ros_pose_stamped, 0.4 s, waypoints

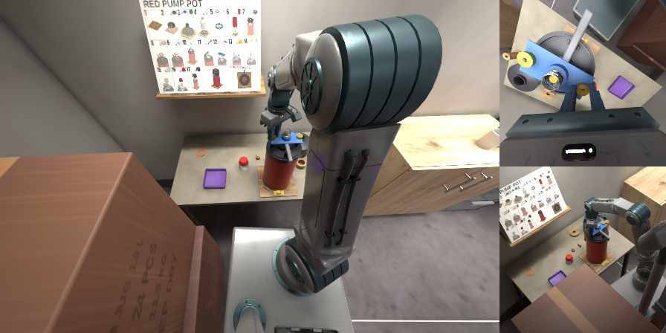R 489 77 1043, -1 0 -100, -66 75 0, 23. Base. Head 2 54. Camera -3 153 1512, 58 2 -81, 4 -100 0
pose: {position: {x: 0.4886, y: 0.0773, z: 1.0430}, orientation: {x: 0.351, y: -0.936, z: 0.000, w: 0.005}}
gripper: {position: 0.0234}
base: {forward: 0.0000, left: 0.0000, turn_left: 0.000}
head: {pan: 0.038, tilt: 0.948}

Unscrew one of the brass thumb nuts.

pose: {position: {x: 0.4887, y: 0.0776, z: 1.0429}, orientation: {x: 0.296, y: -0.955, z: -0.001, w: 0.005}}
gripper: {position: 0.0176}
base: {forward: 0.0001, left: 0.0000, turn_left: 0.000}
